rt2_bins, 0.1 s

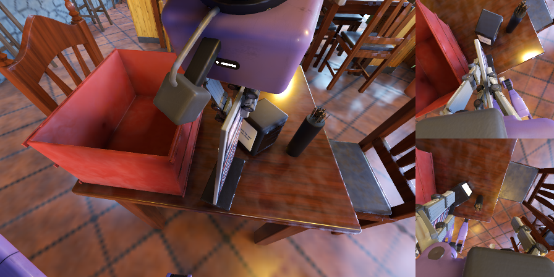R 651 -249 1135, 0 0 -100, 0 -100 0, 128. L 405 -11 1064, 37 -10 -92, -26 -97 0, 7. Camera 206 10 1235, 60 8 -80, 13 -99 0

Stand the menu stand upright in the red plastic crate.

0 128 128 128 128 128 128 0 128 128 145 128 128 128 254
